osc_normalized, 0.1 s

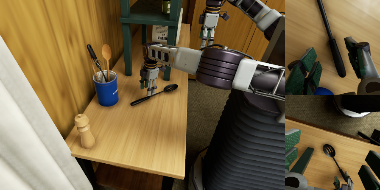R 385 -194 1144, 0 0 -100, 0 100 0, 112. L 647 -54 914, 7 0 -100, -69 72 -5, 56. Camera 510 714 1514, 16 -75 -64, -98 -21 0

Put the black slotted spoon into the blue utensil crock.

[0.000, -0.002, 0.000, 0.000, 0.000, 0.000, -1.00, 0.073, 0.068, -0.005, -0.034, 0.063, -0.007, -0.03]
